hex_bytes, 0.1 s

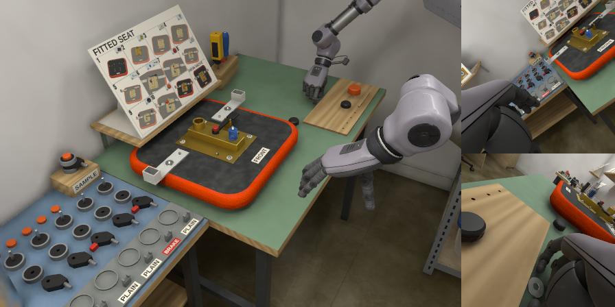R 315 903 1473, -1 100 -3, -55 -3 -84, 22, tips 16 21 108, 23 72 109, 5 43 74, -11 40 66, -27 37 59. L 187 568 590, -4 100 -8, 87 0 -49, 96, tips 15 12 123, 26 -105 124, 5 -106 125, -16 -106 122, -40 -102 103. Base. Camera 893, -2 62 79, 100 3 0

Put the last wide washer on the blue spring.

800800800800800800C9A80481F8068007F0802800800800800800800800800800800800800800800800000800800800800800800800800800800800800800800800800800800
